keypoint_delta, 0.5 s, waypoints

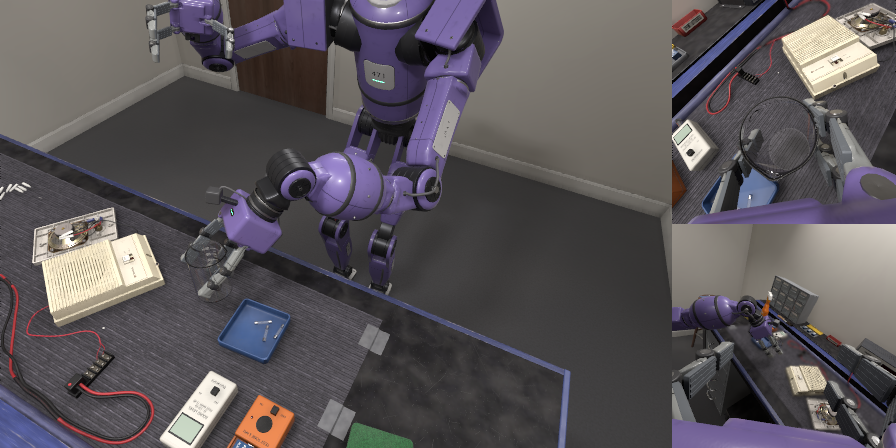R -272 341 823, 20 26 -95, -96 -16 -24, 128. L -211 603 467, -63 71 -31, -35 10 93, 67. Camera 681, 3 70 71, 100 -5 0

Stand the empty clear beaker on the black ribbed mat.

R500500500504501501496499499 L495528507500492486505509515
